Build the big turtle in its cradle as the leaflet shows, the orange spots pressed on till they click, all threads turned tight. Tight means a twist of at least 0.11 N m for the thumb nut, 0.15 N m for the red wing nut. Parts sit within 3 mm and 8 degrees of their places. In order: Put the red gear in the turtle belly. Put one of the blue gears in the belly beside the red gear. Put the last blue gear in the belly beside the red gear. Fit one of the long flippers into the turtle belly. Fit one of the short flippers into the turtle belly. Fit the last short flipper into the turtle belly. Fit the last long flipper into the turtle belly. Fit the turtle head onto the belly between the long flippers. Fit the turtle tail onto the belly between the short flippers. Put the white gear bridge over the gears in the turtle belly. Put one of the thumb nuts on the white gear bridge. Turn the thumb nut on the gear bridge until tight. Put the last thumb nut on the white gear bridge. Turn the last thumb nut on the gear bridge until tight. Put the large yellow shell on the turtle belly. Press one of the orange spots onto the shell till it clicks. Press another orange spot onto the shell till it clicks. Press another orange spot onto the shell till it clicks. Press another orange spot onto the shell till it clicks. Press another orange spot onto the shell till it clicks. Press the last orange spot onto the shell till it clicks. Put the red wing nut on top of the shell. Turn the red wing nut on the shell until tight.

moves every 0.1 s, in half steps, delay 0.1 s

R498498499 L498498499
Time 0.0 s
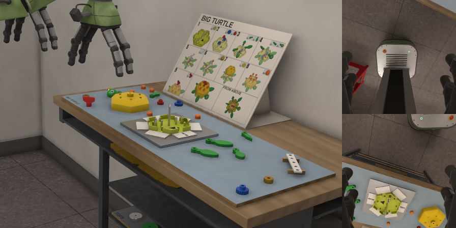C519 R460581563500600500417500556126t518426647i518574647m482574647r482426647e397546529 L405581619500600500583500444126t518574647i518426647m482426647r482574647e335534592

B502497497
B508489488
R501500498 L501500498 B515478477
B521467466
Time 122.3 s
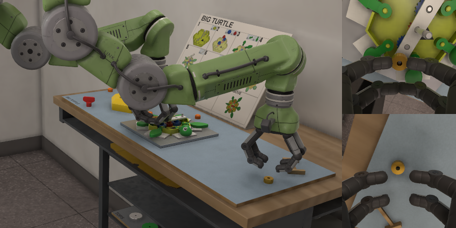C519 R560627529500600500410500543026t518479630i518521631m482522631r482479631e486576511 L491626591501600500575500434015t518515631i518485630m482494626r482506627e414577585

L491498516500618500500t500493496i500511495m500502500r500498499
L493500517500620500500m500501500r500499499
L497500518500618500500t500494497i500510495m500500501r500499500
L501498517500610500500t500495497i500509496r500499500
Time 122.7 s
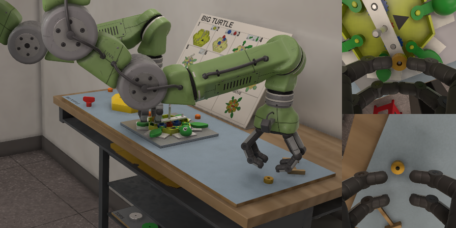C519 R560627529500600500410500543026t518479630i518521631m482522631r482479631e486576511 L489626594500600500506500400015t518515630i518485631m482494627r482507627e413574586

L501498511500570500500r500500501
Lt500495498m500499500
Li500508496
Lr500500499
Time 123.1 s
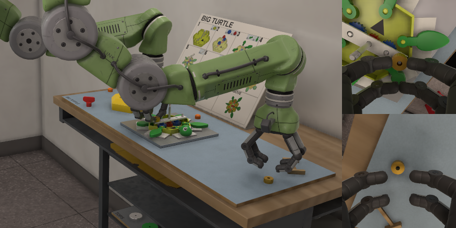C519 R560627529500600500410500543026t518479630i518521631m482522631r482479631e486576511 L490626596500600500455500411015t518516631i518485631m482493627r482507628e414572586

L496500499501500498500
hold
L498498499500498500500t500498499i500504498
L498498499500496500500t500501500i500501500r500500501
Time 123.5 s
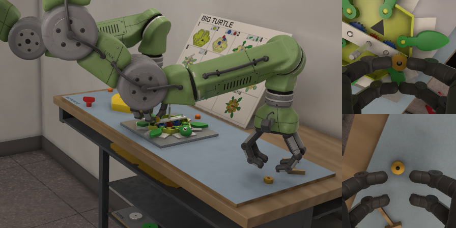C519 R560627529500600500410500543026t518479630i518521631m482522631r482479631e486576511 L490626596501600500455500411015t518516631i518484631m482492627r482508627e413572586

L497500495500470500500i500499500m500499500r500501501
L495500488500424500500t500502500i500499500m500498500r500502501
L496500484500392500500t500502500i500498500m500497500r500503500
L499500483500382500500t500503500i500498500m500496500r500504500
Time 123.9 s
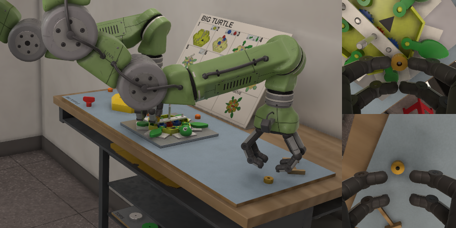C519 R560627529500600500410500543026t518479630i518521631m482522631r482479631e486576511 L489626595500600500492500400019t518518631i518483631m482491627r482509628e413573586

L503498482500382500500t500503500i500496500m500492502r500508501
L507498483500382500500t500501500m500492503r500508502
L510498486500382500500i500499500r500507502
L513498491500382500500i500501499m500496501
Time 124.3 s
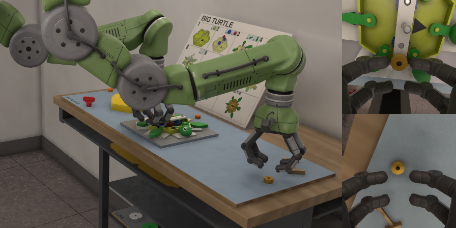C519 R560627529500600500410500543026t518479630i518521631m482522631r482479631e486576511 L491626590500600500580500440025t518520631i518479631m482483630r482517630e415577585

L514498494500382500500m500498501
L515498498500382500500
L511500499500408500500
L504500501501456498500
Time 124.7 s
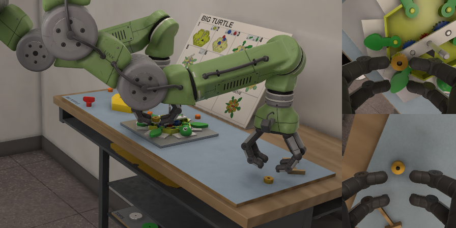C519 R560627529500600500410500543026t518479630i518521631m482522631r482479631e486576511 L494626590500600500599500512023t518520631i518480630m482481631r482519630e419579585

hold
hold
L498498499
hold
hold
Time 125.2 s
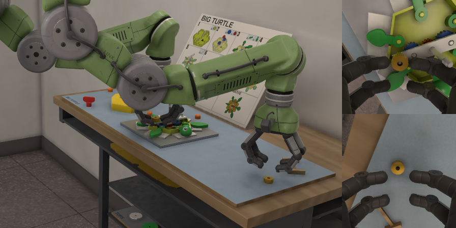C519 R560627529500600500410500543026t518479630i518521631m482522631r482479631e486576511 L495626590500600501597500522023t518520631i518480630m482481631r482519630e419579585

L498498499
hold
L498498499
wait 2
Lt500496499i500503500m500503500r500498500
Lt500494499i500505500m500505500r500495500
L498498501500502500500m500505500
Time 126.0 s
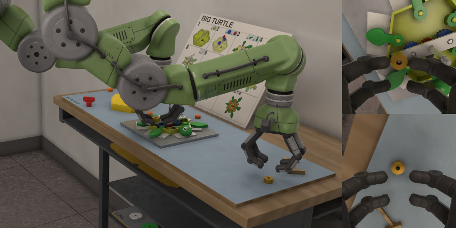C519 R560627529500600500410500543026t518479630i518521631m482522631r482479631e486576511 L495626589500600501598500522020t518518631i518482630m482482631r482518630e419579585

Lt500501500i500499500m500505500r500495500
L496500499t500500499i500503498m500502498r500499499
L496500499500510500500t500497497i500508496m500506496r500495497
L489500501500552500500t500493496i500513494m500509494r500491495
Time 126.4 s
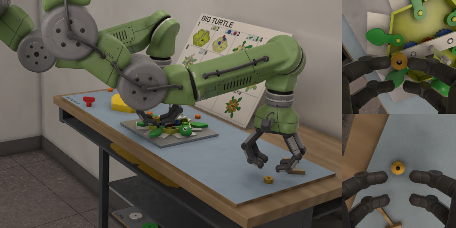C519 R560627529500600500410500543026t518479630i518521631m482522631r482479631e486576511 L495626589500600501598500518017t518517630i518483630m482488629r482513629e419579585

L483498501500596500500t500493496m500509495r500491495
L482498505500614500500t501492497i500513494m500507497r500492496
L481498507498618499500i500513494m500505499r500495498
L484498512500618500500
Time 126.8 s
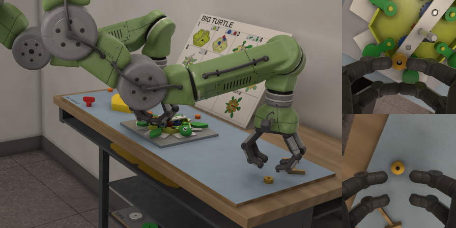C519 R560627529500600500410500543026t518479630i518521631m482522631r482479631e486576511 L492626590500600500588500452015t518515630i518484630m482494626r482507626e416578585

L487498515500618500500t500492496i500514494
L491500516500618500500i500513494m500503499r500496498
L495500517500618500500t499493497i500512495m500502500r500497499
L499500518500618500500t500494497i500511495m500501500r500498499
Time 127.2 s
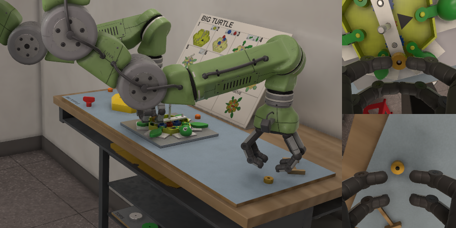C519 R560627529500600500410500543026t518479630i518521631m482522631r482479631e486576511 L489626593500600500518500402014t519515630i518484630m482495626r482507627e413575585

L501500517500612500500t500495497i500510495r500499499
R498498499 L501500511500570500500t500495498i500509496m500499500r500500499
L501498502500524500500t500496498i500508496r500501500
L498498499
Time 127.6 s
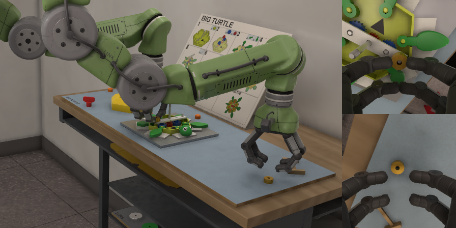C519 R560627529500600500410500543026t518479630i518521631m482522631r482479631e486576511 L490626596500600500455500411015t519515630i518484631m482494627r482508627e413572586

Lr500499500
Lt500496498i500507497r500499500
L499500498500496500500t500499499i500502499
L499500498500486500500t500501500i500499500r500501500
L496500491500448500500t500501500i500499500m500499500r500502500
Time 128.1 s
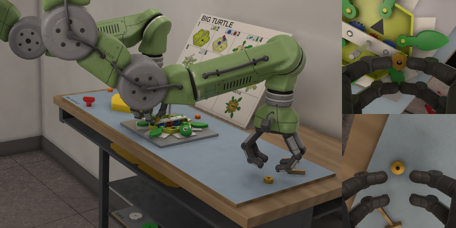C519 R560627529500600500410500543026t518479630i518521631m482522631r482479631e486576511 L490626596500600500456500410015t519516630i518484631m482493627r482508628e413572586

L496498484500406500500t500502500i500498500m500497500r500503500
L499500483500386500500t500503500i500498500m500496500r500503500
L501500482500382500500t500504500i500496500m500493501r500507501
L504498485500382500500t500502500m500491502r500507502
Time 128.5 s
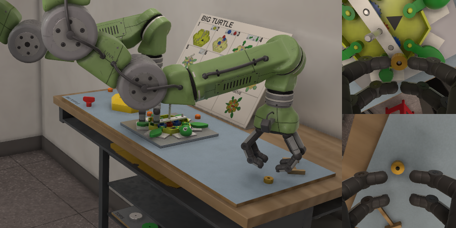C519 R560627529500600500410500543026t518479630i518521631m482522631r482479631e486576511 L490626593500600500514500401020t519518631i518482631m482491627r482510628e413574585

L508498486500380500500i500499500r500507502
L511500489500380500500i500501500m500494502
L514500494500382500500t500499500r500503501
L516498496500382500500
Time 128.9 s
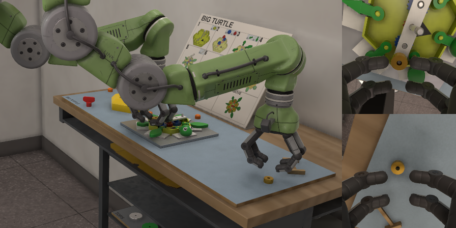C519 R560627529500600500410500543026t518479630i518521631m482522631r482479631e486576511 L492626590500600500586500450025t519520631i518479631m482483629r482518629e416577585

L515498498500390500500m500499501r500501501
L508498500500432500500
L500498500500476500500
hold
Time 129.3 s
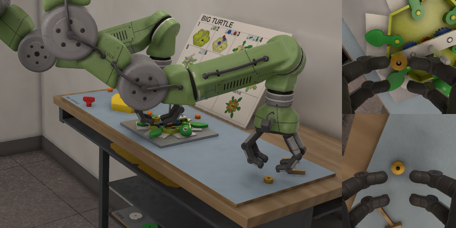C519 R560627529500600500410500543026t518479630i518521631m482522631r482479631e486576511 L495626590500600500598500521023t519519631i518480631m482481630r482519630e420579585

hold
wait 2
L498500501
hold
hold
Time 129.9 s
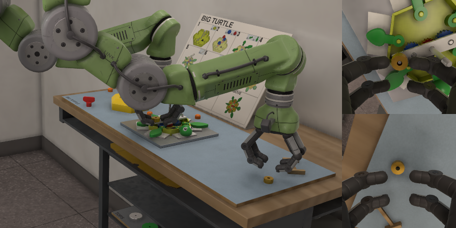C519 R560627529500600500410500543026t518479630i518521631m482522631r482479631e486576511 L495626590500600500597500523023t519519631i518480631m482480631r482519631e420579585

hold
Lt500495500i500505500m500505500r500495500
L498500501500502500500
Li500505500m500505500r500495500
Lt500501499i500501499m500501499r500500499
L496498499501502498500t500498498i500506497m500504498r500496498
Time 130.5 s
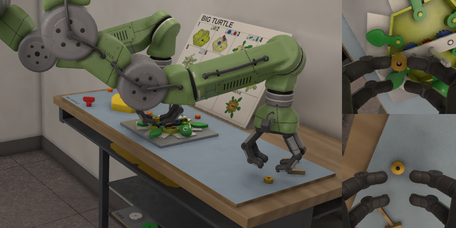C519 R560627529500600500410500543026t518479630i518521631m482522631r482479631e486576511 L495626590499600500598500522017t519516631i518483632m482485631r482515631e420579585

L494498498501512498500t500495496i500511494m500508495r500492495
L489498501500552500500t500492496i500513493m500511494r500489494
L483498501500594500500m500508496
L482498503500614500500t500491496i500513494m500506498r500494498
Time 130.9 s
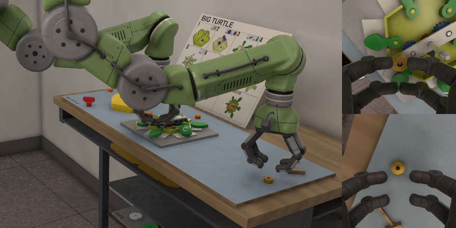C519 R560627529500600500410500543026t518479630i518521631m482522631r482479631e486576511 L494626590500600501600500494015t519516630i518485630m482493626r482507626e418579585

L481498507500618500500
L484498512500618500500
L486500513500618500500
L489500516500618500500
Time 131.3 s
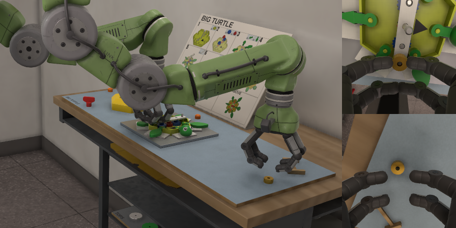C519 R560627529500600500410500543026t518479630i518521631m482522631r482479631e486576511 L490626592500600500559500419015t519516630i518485631m482494627r482506626e415576585

L493500517500620500500t499493496i500511494m500502499r500498499
L497500518500620500500t499494497i500511495r500499500
L500500516500610500500i500510495m500501500
L499498510500568500500
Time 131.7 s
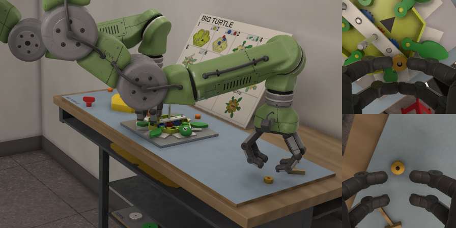C519 R560627529500600500410500543026t518479630i518521631m482522631r482479631e486576511 L490626596500600500464500407015t518516630i518485631m482494627r482507627e413572586

L499498504500524500500i500509496m500501500r500499500
Lt500495498i500508496m500499500r500501500
Lt500497499i500505498m500496502r500503502
Lt500498499i500503498m500497501
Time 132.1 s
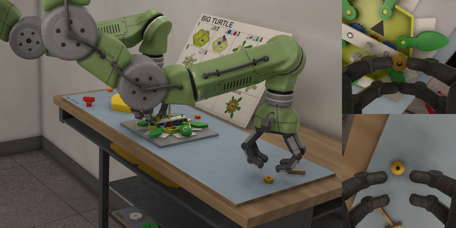C519 R560627529500600500410500543026t518479630i518521631m482522631r482479631e486576511 L490626596500600500455500411015t518516631i518485631m482493627r482507627e414572586

L496500499501496498500t500499499i500501499m500500501r500500501
L496500499500486500500t500500499i500501500m500502499r500499499
L496500493500448500500t500501500i500499500m500501499r500499499
L496498486500406500500t500502500i500499500m500499499r500501499
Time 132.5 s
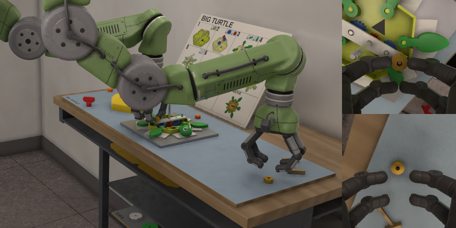C519 R560627529500600500410500543026t518479630i518521631m482522631r482479631e486576511 L490626596500600500464500407017t518517631i518484631m482492628r482508628e413572586

L497498482500386500500t500503500i500498500m500497500r500502500
L501498482500382500500t500505500i500496500m500493501r500507501
L504500485500380500500t500503500m500491502r500509502
L508500486501380498500t501500500i500498499r500508502
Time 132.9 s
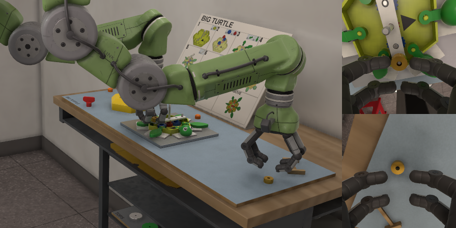C519 R560627529500600500410500543026t518479630i518521631m482522631r482479631e486576511 L490626592500600500556501417025t518522631i518480631m482486629r482513629e414576585

L511498489501382498500t500498500i500500499m500495502r500506502
L515498492500382500500t500498500r500503501
L516498496498382499500m500498501
L515498500500390500500
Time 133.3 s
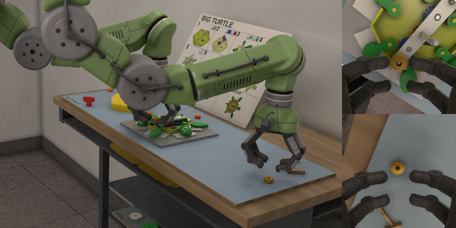C519 R560627529500600500410500543026t518479630i518521631m482522631r482479631e486576511 L494626590500600500600500492024t518520631i518480630m482482630r482519630e418578585

L506498500500432500500
L500498500500476500500
hold
hold
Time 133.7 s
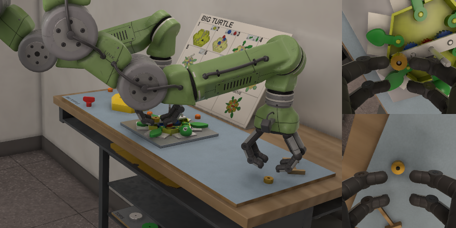C519 R560627529500600500410500543026t518479630i518521631m482522631r482479631e486576511 L495626590499600500597500523024t518520631i518480630m482481630r482519630e420579585

L498500499t500497500i500503500m500503500r500497500
Lt500495500i500505500m500505500r500495500
L498500499501502498500t500495500
Lt500496500i500505500m500505500r500495500
L496498501500502500500t500500499i500503498m500502499r500498499
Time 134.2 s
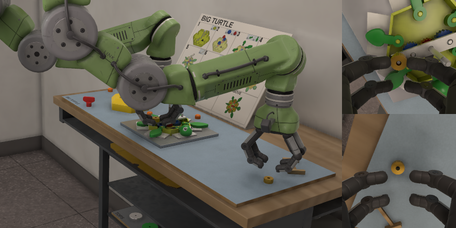C519 R560627529500600500410500543026t518479630i518521631m482522631r482479631e486576511 L495626590500600501598500522017t518516631i518483631m482485630r482515630e419579585

L496498501500512500500t500497497i500508496m500506497r500494497
L489500501500552500500t500494495i500512493m500509494r500491494
L483500501500594500500t500493496
L481498503500614500500t500491496i500513494m500508496r500492496
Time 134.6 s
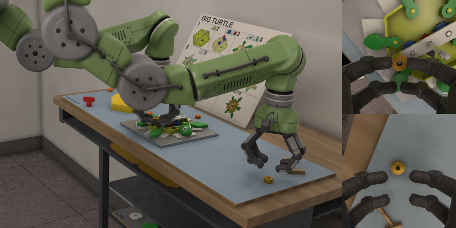C519 R560627529500600500410500543026t518479630i518521631m482522631r482479631e486576511 L494626590500600501600500495015t518516630i518484630m482492627r482508627e418579585

L481498507500618500500m500505499r500495499
L484498512500618500500t500491496i500513494
L486498513500620500500
L489498516500620500500
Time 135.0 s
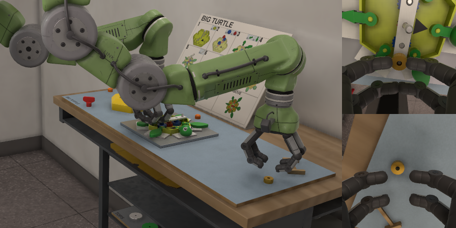C519 R560627529500600500410500543026t518479630i518521631m482522631r482479631e486576511 L490626592500600501549500413015t518515630i518484630m482494627r482506627e414576585

L493498517500618500500t500493497i500511495m500502499r500498499
L497500518500618500500t500494497i500510495m500501499r500499499
L501500517500610500500t500495497i500509496
L501498511500568500500m500499500r500501500
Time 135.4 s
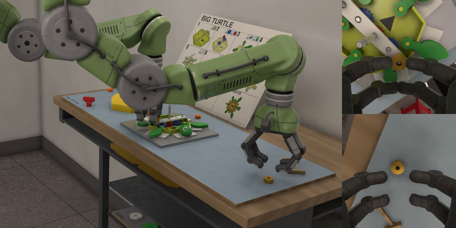C519 R560627529500600500410500543026t518479630i518521631m482522631r482479631e486576511 L489626595500600500474500403015t518515631i518484631m482493627r482506627e413573586

L499498504500524500500t501495498i500508497
hold
hold
L498500499501498498500t500496498i500507497m500501500r500499500
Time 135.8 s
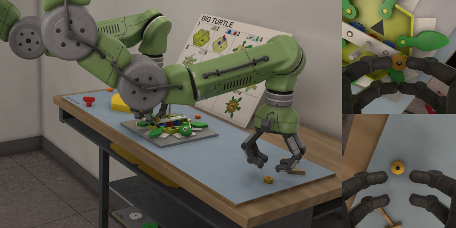C519 R560627529500600500410500543026t518479630i518521631m482522631r482479631e486576511 L490626596500600500455500411015t519515631i518484631m482492627r482507627e413572586

L497500497501488498500t500499499i500502499
L496500491500446500500t500501500i500499500m500499500r500501500
L496500484500404500500t500501500i500499500m500498500r500502500
L497498482500386500500t500502500i500498500m500497500r500503500
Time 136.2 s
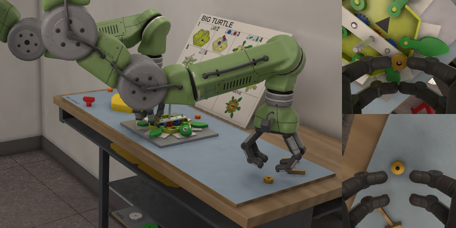C519 R560627529500600500410500543026t518479630i518521631m482522631r482479631e486576511 L489626594501600500492501400018t519517631i518483631m482492628r482508628e413573585

L500498484500382500500t500503500i500498500m500497500r500503500
L504500485498382499500t500505500i500495500m500493501r500507501
L508498486498382499500t500502500i500497500m500492502r500508502
L511498489500382500500i500500499m500493502r500507502
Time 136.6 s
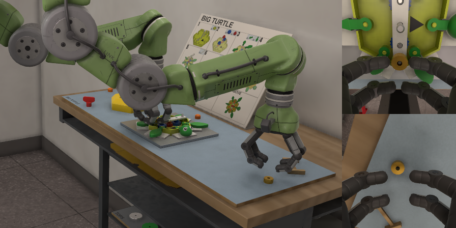C519 R560627529500600500410500543026t518479630i518521631m482522631r482479631e486576511 L491626591500600500573500432026t519521631i518479631m482486628r482514628e415577585

L515498492500382500500m500495502r500505502
L516500496500382500500
L515500500500390500500r500502501
L506498500500432500500
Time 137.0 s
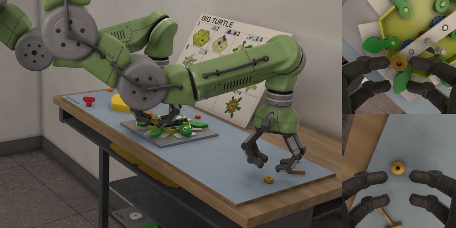C519 R560627529500600500410500543026t518479630i518521631m482522631r482479631e486576511 L494626590500600501600500503024t519520631i518480630m482481630r482518630e418578585

L500498500500476500500
hold
hold
Lt500496499i500503500m500502500r500497500
Lt500494499i500505500m500505500r500495500
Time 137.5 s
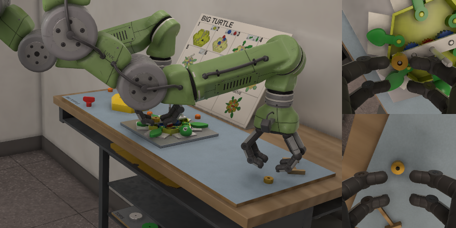C519 R560627529500600500410500543026t518479630i518521631m482522631r482479631e486576511 L495626590499600501597500523024t519520631i518480630m482481630r482519630e420579585

hold
L498498499500502500500t500501500i500505500m500505500r500495500
Li500499500m500505500r500495500
Lt499501499i500501499m500501500r500499500
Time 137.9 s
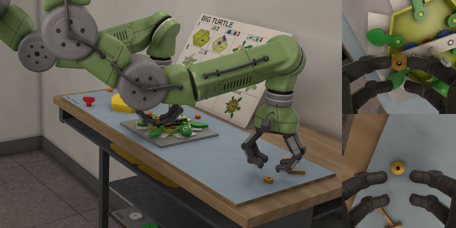C519 R560627529500600500410500543026t518479630i518521631m482522631r482479631e486576511 L495626590499600501598501522017t519517631i518483631m482486630r482514630e420579585

L498500501501502498500t500493496i500510494m500508495r500492495
L496500501499510498500t500486493i500520488m500516489r500484489
L492498500500544500500t500483490i500525483m500521484r500478484
L485498500500578500500i500524484m500516489r500484489
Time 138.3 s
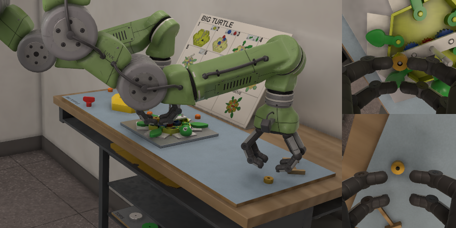C519 R560627529500600500410500543026t518479630i518521631m482522631r482479631e486576511 L495626590500600500598500519015t519516630i518485630m482493626r482506627e419579585

L483498501500594500500t500482490i500526484m500517490r500483490
L484498504500598500500
L485498508500598500500t500483490i500525484m500516490r500484490
L487500511500598500500t499485490i500524485m500514490r500486490
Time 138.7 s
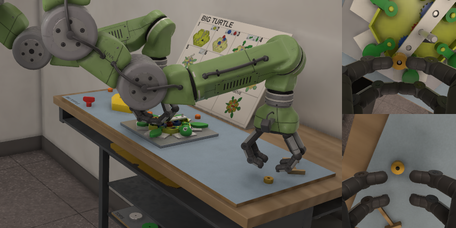C519 R560627529500600500410500543026t518479630i518521631m482522631r482479631e486576511 L492626590500600500589500455014t519515630i518485630m482494627r482505627e416577585

L489500511500600500500t499487492i500522487m500512492r500488492
L492500512501600498500t499489493i500520489m500510494r500489493
L494500513501600498500i500519489m500509494r500491494e495496503
L494500513500592500500t500490494i500518490m500508495r500492495
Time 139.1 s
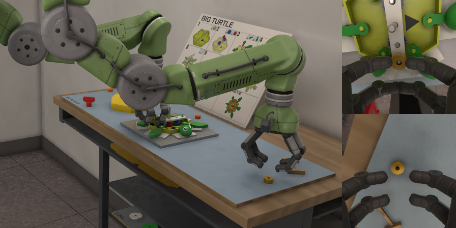C519 R560627529500600500410500543026t518479630i518521631m482522631r482479631e486576511 L490626593501600501535500406014t519515631i518484631m482494627r482505627e413575585

L496500507500556500500t500491495i500517491m500507496
L499500502500522500500i500516491r500493496
L498500499t500491495
Li500516492m500506497r500494496
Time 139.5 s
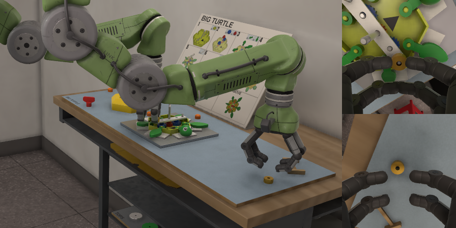C519 R560627529500600500410500543026t518479630i518521631m482522631r482479631e486576511 L489626595501600500492500400014t519515631i518484631m482494627r482505628e413574586

L498500499500502500500
L498500501500512500500t500492495
L498500501500520500500
L498500501500516500500
